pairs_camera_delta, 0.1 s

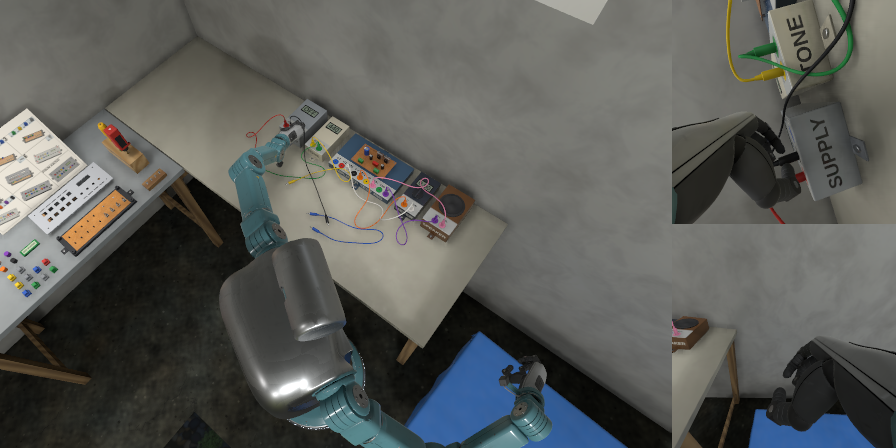R 497 392 1200, -21 -2 98, 88 -44 18, 9, tips 17 30 107, 18 64 108, 6 43 74. L -192 -417 1814, -28 -56 78, -91 40 -3, 9, tips 17 -30 106, 18 -65 108, 7 -43 73. Base. Camera 1527, -3 -44 -90

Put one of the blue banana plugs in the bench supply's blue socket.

R: position x=+0 y=+0 z=+0 thumb thumb_x=+0 thumb_y=+0 thumb_z=+0 index index_x=+0 index_y=+0 index_z=+0 middle middle_x=+0 middle_y=+0 middle_z=+0 | L: position x=+3 y=+5 z=-12 rotation rx=+0.0 ry=+0.1 rz=-0.1 thumb thumb_x=+1 thumb_y=+0 thumb_z=+0 index index_x=+0 index_y=+0 index_z=+0 middle middle_x=+0 middle_y=+0 middle_z=+1 | base forward=+0 left=+0 turn_left=+0.0
